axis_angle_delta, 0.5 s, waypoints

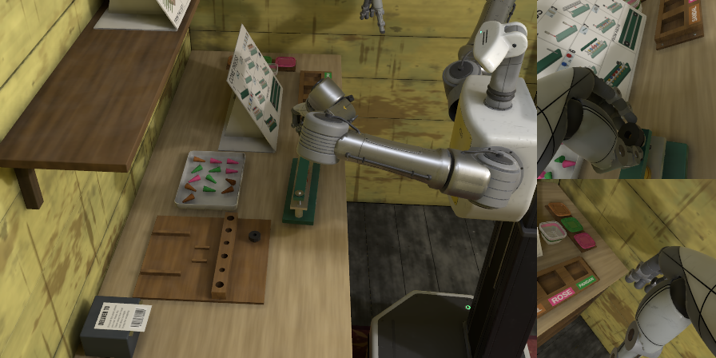R 347 -610 331, 0 0 -100, 42 -91 0, 104, tips 9 -10 133, 25 112 135, 7 113 135, -11 113 131. L 527 -225 121, 0 1 -100, -59 81 0, 29, tips 15 -27 135, 26 -72 136, 7 -73 136, -11 -43 71. Base. Camera 447 1370 1189, 10 -78 -61, -99 -12 0

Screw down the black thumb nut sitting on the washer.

right position: 0.0 0.0 0.0
left position: 0.1 0.1 0.0; rotation: 0.01 0.00 -1.00 33.1; gripper: 1.1; thumb: 0.1 -1.6 -0.4; index: -0.1 0.7 -0.2; middle: 0.0 0.7 -0.3; ring: 0.0 0.0 -0.3
base: 0.0 0.0 0.0
